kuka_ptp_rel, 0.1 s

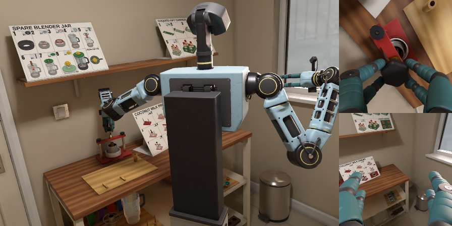R joints -13 22 66 143 -73 88 -111, 340 -315 1341, 76 62 -20, 62 -78 -9, 112, tips 19 -66 131, 19 66 131, -19 66 131, -19 -66 131. L joints -14 60 42 64 -127 98 166, 270 708 1055, -1 0 -100, -88 -48 0, 33, tips 19 24 131, 19 -25 131, -19 -26 131, -19 26 131. Torso joints 883. Base. Camera -948 -330 1588, 85 43 -29, 43 -90 -8

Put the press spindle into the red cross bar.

L: PTP_REL {A1 0.20, A2 0.04, A3 -0.34, A4 -0.50, A5 0.02, A6 -0.38, A7 -0.22}
L: GRIP(18.5)
